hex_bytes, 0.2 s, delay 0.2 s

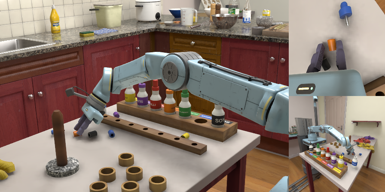R -234 481 1156, -60 76 -24, -38 0 92, 30. Camera 506, -1 31 95, 100 3 0

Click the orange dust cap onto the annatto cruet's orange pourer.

7FF7FD806800800800968
